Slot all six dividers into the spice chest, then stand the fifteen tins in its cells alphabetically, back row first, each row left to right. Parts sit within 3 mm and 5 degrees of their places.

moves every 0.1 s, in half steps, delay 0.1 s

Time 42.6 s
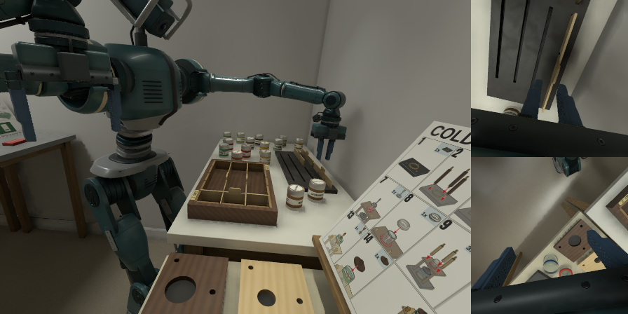C519 R437526338500600500564500577110e371502319 L588568446499600500600501500023e529504493

L507516505500504500500
L502504500
hold
hold
L500514498
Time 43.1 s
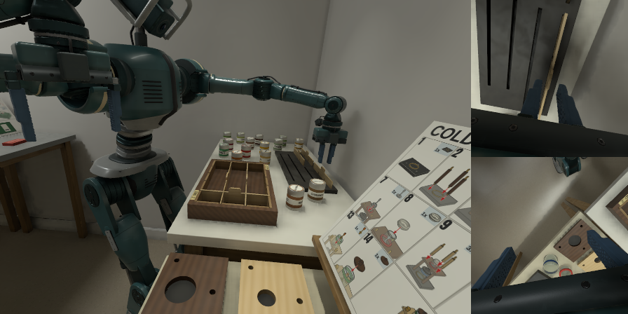C519 R437526338500600500564500577110e371502319 L590571447499600500600501497023e529506491

L498528498
L498540500
L500542500500500500492
L500538500
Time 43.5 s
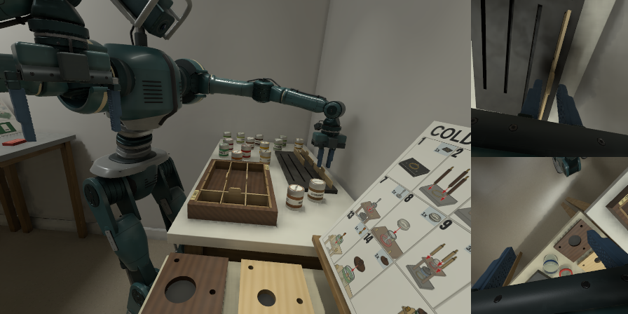C519 R437526338500600500564500577110e371502319 L589577447499600500600501497023e529509490

L502526500
L500514500
L500504500
hold
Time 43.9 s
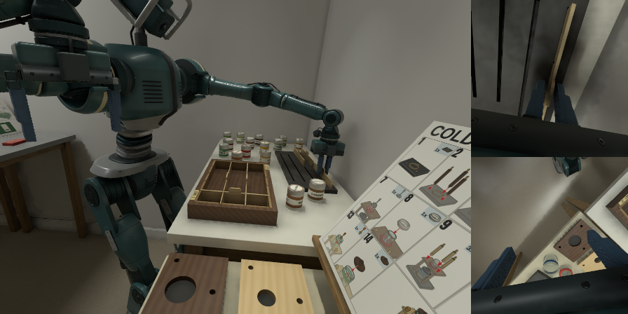C519 R437526338500600500564500577110e371502319 L589583447499600500600501497015e529513488

L500500500500500500485
hold
hold
hold
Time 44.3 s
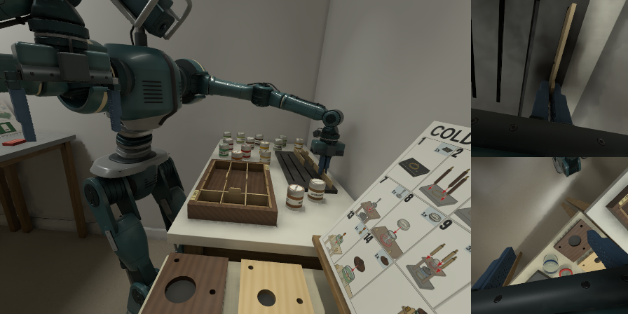C519 R437526338500600500564500577110e371502319 L589583447499600500600501497004e529513488

hold
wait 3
L500482500
L500460500
L498434498e504460513
